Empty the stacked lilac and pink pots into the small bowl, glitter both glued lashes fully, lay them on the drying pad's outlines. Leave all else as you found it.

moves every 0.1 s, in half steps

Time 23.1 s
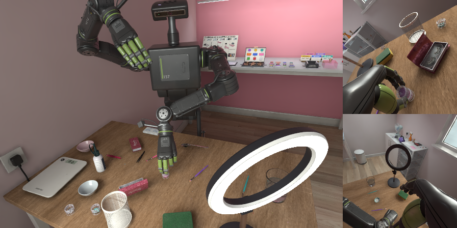C526 R473529424543588519527507404096t515488623i521606624m504606625r487607622l472604602e404522490 L481642414500600500500500600022t515472624i524435625m506435625r490460561l479460555e552569458

Li498511497r500500497l500500498
hold
L502490501t502476492r500499497l500500498
L502476501
L502462501
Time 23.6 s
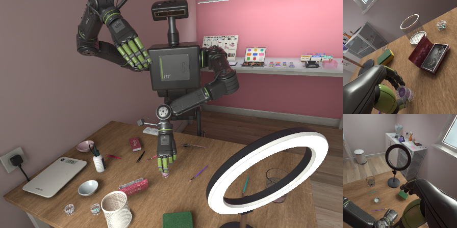C526 R473529424543588519527507404096t515488623i521606624m504606625r487607622l472604602e404522490 L481639414500600500500500600022t515472624i524434625m506435625r490459557l479460552e552568458

L501452503r499499499l500499499
L503444503
L504436502
L506434502501496503500r500498499l500499499
L505436504504490506500
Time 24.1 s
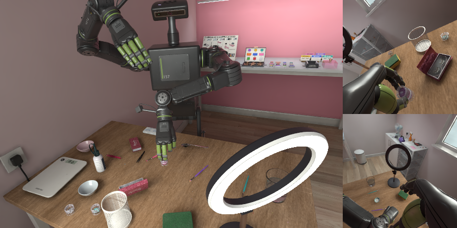C526 R473529424543588519527507404096t515488623i521606624m504606625r487607622l472604602e404522490 L481625414499600500499500600022t515472624i524434625m506435625r490458556l478459551e555560457

L509442506506484511500
L512452507509478515500
L515458510510474517500
L514460512510472519500
L515462510510472519500
